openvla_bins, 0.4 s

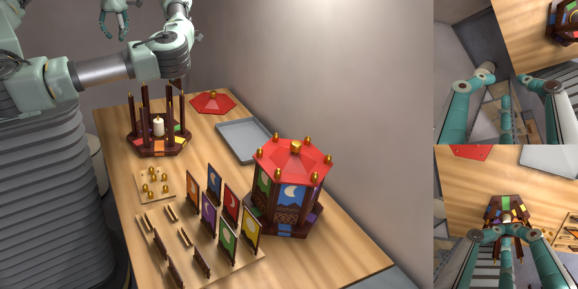R -136 -226 1102, -7 82 57, 9 58 -81, 0, tips 0 -7 146, 6 2 145, -9 6 146. L -368 -408 1244, -4 80 60, 55 52 -66, 43, tips 0 30 147, 25 -15 147, -25 -15 147. Base. Camera 713, 4 -80 -60

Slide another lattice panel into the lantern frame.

128 138 136 127 131 129 8 128 128 128 128 128 128 128 128 128 128 128 128 128 128 128 78 128 128 128 128 128 128 128 128 128 128 128 128
